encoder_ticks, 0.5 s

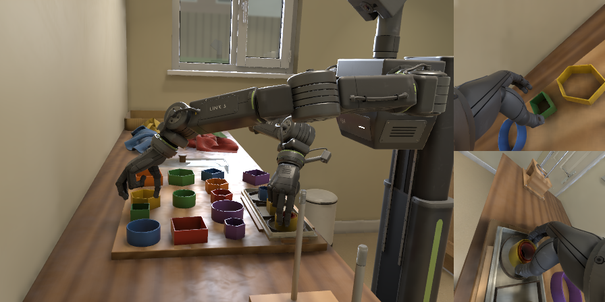R joints 70 -4 -92 95 44 -63 45, 378 223 51, 1 -1 -100, 50 87 0, 50, tips 13 7 105, 20 69 105, 5 70 105, -8 35 47, -18 35 43. L joints 90 22 -108 60 69 -48 53, 709 140 81, 0 0 -100, -100 -1 0, 56, tips 12 -5 104, 20 -74 105, 6 -73 105, -8 -34 55, -18 -32 50. Torso joints 729. Base. Camera 653 1009 388, -16 -96 -22, -99 15 4
2847,2001,996,3127,2553,1328,2560,50,13,7,105,20,69,105,5,70,105,-8,35,47,-18,35,43,3073,2293,823,2729,2834,1500,2649,56,12,-5,104,20,-74,105,6,-73,105,-8,-34,55,-18,-32,50,729,0,0,2048

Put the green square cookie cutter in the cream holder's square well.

2881,2027,1034,3175,2589,1285,2564,63,13,2,105,20,77,105,5,77,105,-8,33,51,-18,33,47,3073,2291,824,2726,2834,1500,2648,56,13,-5,104,20,-74,105,6,-73,105,-8,-34,55,-18,-32,50,729,0,0,2048
